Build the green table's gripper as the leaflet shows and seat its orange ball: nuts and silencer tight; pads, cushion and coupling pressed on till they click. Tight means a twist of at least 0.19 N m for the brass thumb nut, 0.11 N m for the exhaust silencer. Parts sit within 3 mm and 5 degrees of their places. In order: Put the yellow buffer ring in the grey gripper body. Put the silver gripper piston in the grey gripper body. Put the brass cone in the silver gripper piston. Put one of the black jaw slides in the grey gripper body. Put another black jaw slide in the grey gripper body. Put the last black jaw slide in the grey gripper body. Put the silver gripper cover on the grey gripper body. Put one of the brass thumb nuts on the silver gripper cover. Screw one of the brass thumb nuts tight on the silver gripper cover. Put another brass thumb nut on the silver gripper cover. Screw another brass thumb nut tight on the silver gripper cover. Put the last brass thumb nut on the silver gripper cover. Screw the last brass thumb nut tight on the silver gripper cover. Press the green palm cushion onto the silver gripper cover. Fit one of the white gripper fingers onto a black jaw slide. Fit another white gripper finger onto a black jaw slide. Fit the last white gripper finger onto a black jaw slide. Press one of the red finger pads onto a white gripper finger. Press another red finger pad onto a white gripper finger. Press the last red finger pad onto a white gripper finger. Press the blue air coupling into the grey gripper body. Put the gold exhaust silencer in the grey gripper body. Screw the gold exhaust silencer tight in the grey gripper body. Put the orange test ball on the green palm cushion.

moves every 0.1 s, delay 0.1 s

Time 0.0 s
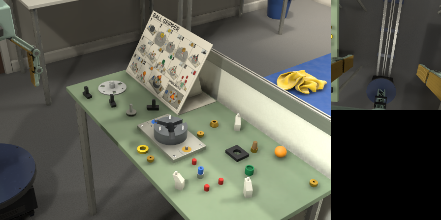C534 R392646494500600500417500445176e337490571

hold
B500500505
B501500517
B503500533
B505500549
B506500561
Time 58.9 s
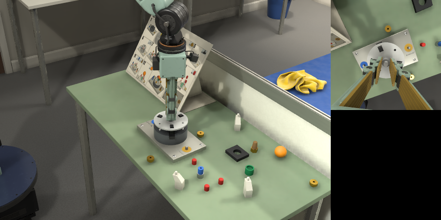C534 R506703560500600500506500400023e420544593

R500505500
R500505500
R500506500
R500506500
R500505500
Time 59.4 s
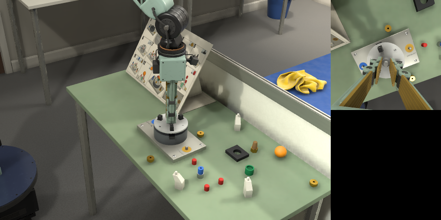C534 R506706560500600500506500400023e421546593

R500505500
R500505500
hold
hold
R500501500500500500510
R500501500500500500505
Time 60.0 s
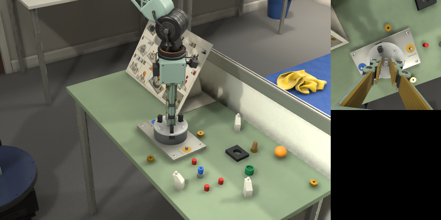C534 R506708560500600500506500400023e422547592

hold
hold
hold
hold
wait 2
R500491500
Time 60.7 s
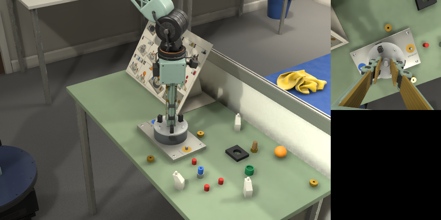C534 R506708560500600500506500400028e422547592

R499482499500500500512
R497476495500499500500
R493480487500497501500
R487486474500490501500
R481492463501482500500
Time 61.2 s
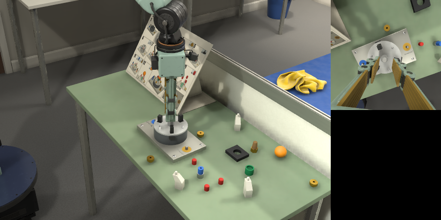C534 R505700558500600499508499400041e418542592

R475499455501475500500
R474504452500471501500
R476515456500469501500
R480528462500470500500
R486538474499475500500
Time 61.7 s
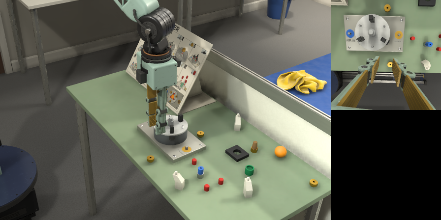C534 R493700536500600501551501414041e412542578

R493538486498481500500
R498532496498488500500
R499523499499494500500
R500512500
hold
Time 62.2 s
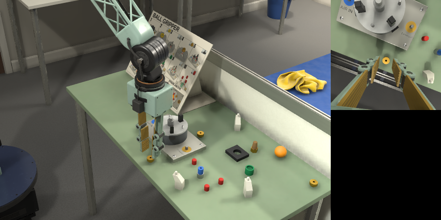C534 R489718528499600501575501434041e414553570

hold
hold
R500506500
R499510500
R500513500
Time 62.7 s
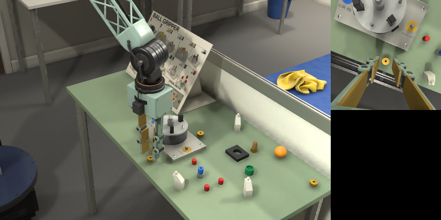C534 R489720528500600500575500434041e415554570

R500510501
R500506501
R500502500
hold
R500500500499500500473
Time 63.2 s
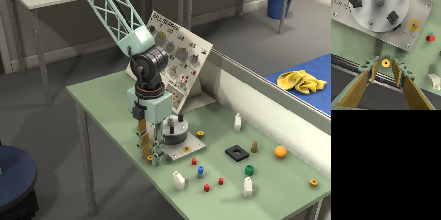C534 R489724528500600500575500434041e416556570

hold
R500500500500500500500
hold
R500500500
hold
